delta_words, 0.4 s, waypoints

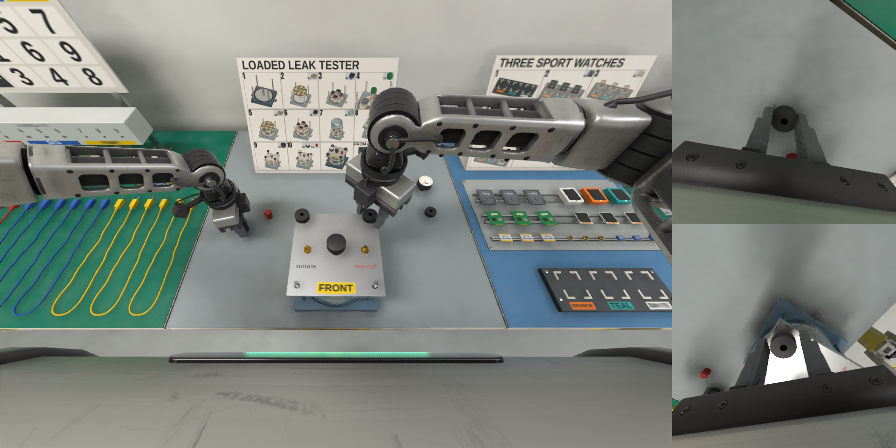R 71 381 260, -1 100 0, 70 0 -71, 39. L -249 510 309, 0 100 0, -26 0 97, 28. Base. Head 0 58. Camera 528, 0 85 53, 100 0 0

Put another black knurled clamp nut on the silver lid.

R left 1 up 9 tipaway 0 L up 9 tipaway 0 close 10 B501500500 E505499
